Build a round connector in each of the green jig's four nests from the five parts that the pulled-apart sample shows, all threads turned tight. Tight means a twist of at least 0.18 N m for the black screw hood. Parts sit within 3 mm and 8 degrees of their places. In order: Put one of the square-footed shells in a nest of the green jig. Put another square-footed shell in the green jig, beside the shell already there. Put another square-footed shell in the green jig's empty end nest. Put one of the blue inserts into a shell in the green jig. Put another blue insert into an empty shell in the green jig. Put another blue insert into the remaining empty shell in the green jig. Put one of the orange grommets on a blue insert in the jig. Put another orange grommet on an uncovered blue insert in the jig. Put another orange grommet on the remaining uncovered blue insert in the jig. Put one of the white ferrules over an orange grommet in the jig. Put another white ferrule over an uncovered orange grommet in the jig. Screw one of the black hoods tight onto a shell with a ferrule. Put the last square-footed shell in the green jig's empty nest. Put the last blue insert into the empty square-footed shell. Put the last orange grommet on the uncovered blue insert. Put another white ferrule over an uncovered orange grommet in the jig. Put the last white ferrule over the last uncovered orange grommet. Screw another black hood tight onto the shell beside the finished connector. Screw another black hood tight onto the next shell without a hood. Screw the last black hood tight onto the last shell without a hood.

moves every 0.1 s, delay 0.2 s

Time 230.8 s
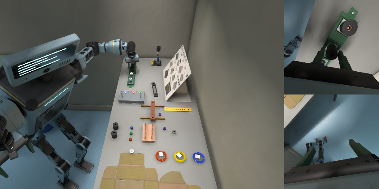C541 R374675354501600500453501412110e298631343 L478733611500600500594500534043e401678603

L500500500500521500500e499503499
L500501500500544500500
L500501500500554500500
L499501499500556500496e499498501
L500501499500555500500
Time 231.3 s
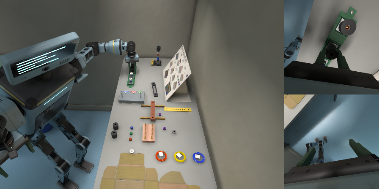C541 R374675354501600500453501412110e298630343 L478732611500600500599500511034e401679603

L500501499500555500500e501500500
L500501499500556500500
L500501499500556500500e500500500
L500501499500555500500
L501501499499555500500e501499500
